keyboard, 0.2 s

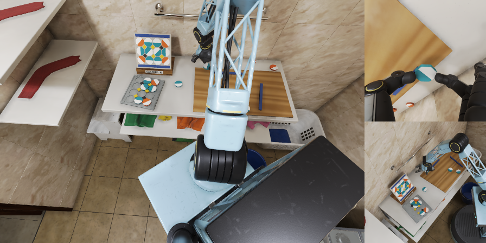R 163 785 842, 20 96 19, -52 -6 85, 41, tips 0 -33 158, 30 117 163, 0 32 160, -30 117 163. Camera 854, 0 88 48, 100 0 0

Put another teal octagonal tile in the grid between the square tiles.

> a37 s17 e12 x4 ring 0 1 -1
